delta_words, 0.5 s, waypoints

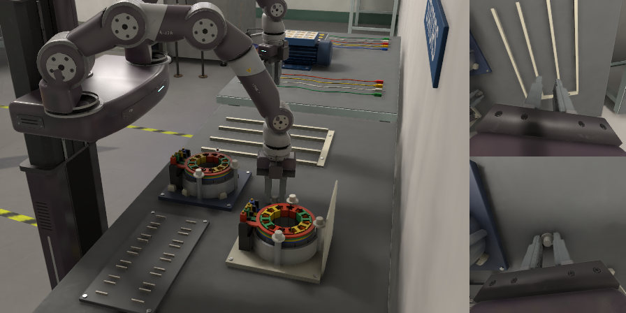R 99 679 1091, 0 100 0, 99 0 -12, 24. L 113 497 1466, 0 100 0, 62 0 79, 25. Base. Camera 687, 0 46 89, 100 1 0

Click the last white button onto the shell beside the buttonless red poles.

R up 14 tipaway 0 close 24 L right 0
